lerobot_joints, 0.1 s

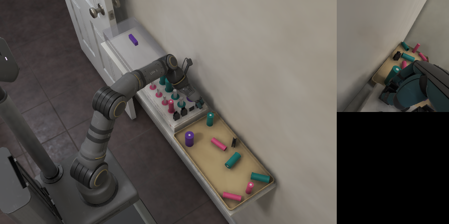R joints -22 31 -2 84 -44 71 136, 558 46 74, 33 -4 -94, -4 -100 3, 8, tips 13 28 104, 16 49 105, 3 49 104. Torso joints 478. Base. Camera 12 -651 1347, 28 48 -83, 83 -56 -4
{"j1.pos": -21.6, "j2.pos": 31.1, "j3.pos": -1.9, "j4.pos": 84.1, "j5.pos": -44.2, "j6.pos": 71.2, "j7.pos": 136.1, "grip.pos": 10, "thumb_x.pos": 13.4, "thumb_y.pos": 28.4, "thumb_z.pos": 104.1, "index_x.pos": 16.1, "index_y.pos": 48.6, "index_z.pos": 105.4, "middle_x.pos": 3.1, "middle_y.pos": 48.8, "middle_z.pos": 104.3, "t1.pos": 477.6, "forward.pos": 0.0, "left.pos": 0.0, "turn_left.pos": 0.0}

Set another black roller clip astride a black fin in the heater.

{"j1.pos": -21.6, "j2.pos": 32.1, "j3.pos": -2.0, "j4.pos": 84.3, "j5.pos": -44.1, "j6.pos": 70.6, "j7.pos": 136.6, "grip.pos": 0, "thumb_x.pos": 15.8, "thumb_y.pos": 55.8, "thumb_z.pos": 91.2, "index_x.pos": 16.5, "index_y.pos": 29.0, "index_z.pos": 96.6, "middle_x.pos": 3.6, "middle_y.pos": 40.8, "middle_z.pos": 101.0, "t1.pos": 476.9, "forward.pos": 0.1, "left.pos": 0.1, "turn_left.pos": 0.0}
